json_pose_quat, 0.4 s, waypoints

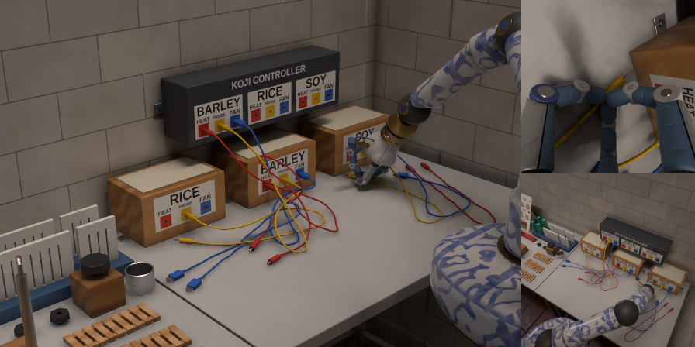R 676 -210 809, 56 9 -82, 54 -79 29, 3, tips 0 -11 132, 6 3 129, -8 6 131. Base. Camera -500 1107 1548, 70 -60 -38, -65 -76 -1
{"arm": {"position": [0.676, -0.210, 0.809], "rotation": [0.056, 0.899, 0.321, 0.293], "gripper": 0.003, "thumb": [0.000, -0.011, 0.132], "index": [0.006, 0.003, 0.129], "middle": [-0.008, 0.006, 0.131]}, "base": [0.000, 0.000, 0.000]}

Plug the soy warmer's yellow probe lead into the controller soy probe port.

{"arm": {"position": [0.672, -0.210, 0.837], "rotation": [0.057, 0.898, 0.322, 0.294], "gripper": 0.000, "thumb": [0.000, -0.006, 0.129], "index": [0.002, 0.001, 0.127], "middle": [-0.002, 0.002, 0.127]}}
